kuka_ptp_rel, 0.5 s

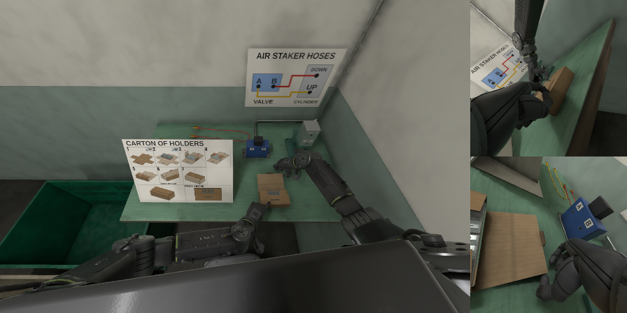R joints 16 30 -19 69 54 -55 -44, 498 -289 14, -10 -8 -99, 76 64 -13, 13, tips 14 21 90, 14 58 91, 5 36 62, -8 34 56, -17 33 50. L joints 22 11 -93 85 -40 -45 76, 325 -142 25, 33 -20 -92, -66 65 -38, 0, tips 28 -66 79, 24 -92 101, 4 -34 54, -8 -32 49, -18 -32 46. Torso joints 880. Base. Camera 124 -10 740, 57 -7 -82, -12 -99 0

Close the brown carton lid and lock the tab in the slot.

R: PTP_REL {A1 -5.15, A2 2.39, A3 1.67, A4 8.82, A5 -1.35, A6 -1.78, A7 4.28}
R: GRIP(14.1)
L: PTP_REL {A1 -0.07, A2 -0.16, A3 0.00, A4 -0.43, A5 -0.21, A6 0.20, A7 0.24}
L: SET_index({index_x 0.9, index_y 1.4, index_z 1.5})
